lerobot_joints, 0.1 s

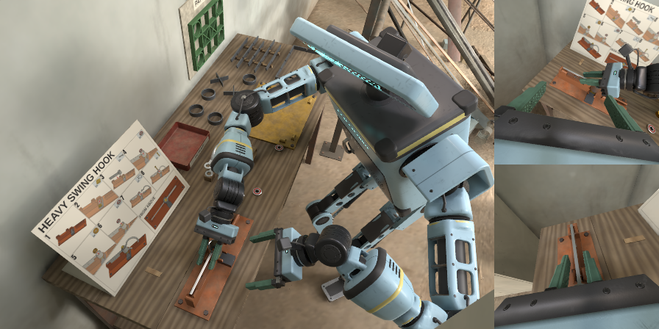R joints 105 5 -91 70 -129 33 33, 658 141 73, 54 61 -58, 74 -67 -1, 26. L joints 78 61 -43 128 -128 62 35, 553 231 189, 74 -35 -58, -42 -91 1, 110. Torso joints 383. Base. Camera 698 565 1001, -22 -60 -77, -94 34 1
{"right_j1.pos": 105.0, "right_j2.pos": 5.1, "right_j3.pos": -90.8, "right_j4.pos": 70.0, "right_j5.pos": -128.5, "right_j6.pos": 32.9, "right_j7.pos": 33.3, "right_grip.pos": 23, "left_j1.pos": 77.8, "left_j2.pos": 61.3, "left_j3.pos": -42.7, "left_j4.pos": 128.2, "left_j5.pos": -128.3, "left_j6.pos": 62.2, "left_j7.pos": 35.3, "left_grip.pos": 100, "t1.pos": 382.9, "forward.pos": 0.0, "left.pos": 0.0, "turn_left.pos": 0.0}

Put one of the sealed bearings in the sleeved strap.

{"right_j1.pos": 105.2, "right_j2.pos": 5.5, "right_j3.pos": -90.6, "right_j4.pos": 70.7, "right_j5.pos": -128.7, "right_j6.pos": 33.2, "right_j7.pos": 33.6, "right_grip.pos": 23, "left_j1.pos": 77.9, "left_j2.pos": 61.3, "left_j3.pos": -42.7, "left_j4.pos": 128.2, "left_j5.pos": -128.3, "left_j6.pos": 62.2, "left_j7.pos": 35.3, "left_grip.pos": 100, "t1.pos": 382.9, "forward.pos": -0.1, "left.pos": 0.1, "turn_left.pos": 0.0}
